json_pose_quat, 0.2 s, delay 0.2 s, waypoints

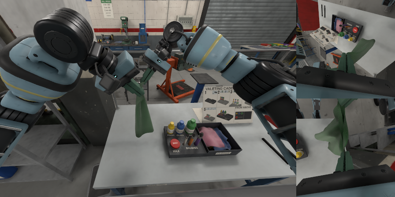R 497 -5 1244, -14 57 -81, 0 82 58, 3. L 370 9 1271, 27 -57 -78, -1 81 -59, 2. Base. Camera 97 -5 1455, 79 -4 -62, -5 -100 0
{"right": {"position": [0.497, -0.005, 1.244], "rotation": [0.065, 0.022, -0.951, -0.303], "gripper": 0.003}, "left": {"position": [0.370, 0.009, 1.271], "rotation": [0.125, -0.048, 0.942, -0.307], "gripper": 0.002}, "base": [0.000, 0.000, 0.000]}

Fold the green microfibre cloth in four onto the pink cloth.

{"right": {"position": [0.498, -0.006, 1.249], "rotation": [0.060, 0.020, -0.952, -0.299]}, "left": {"position": [0.369, 0.009, 1.276], "rotation": [0.124, -0.044, 0.945, -0.300], "gripper": 0.003}}
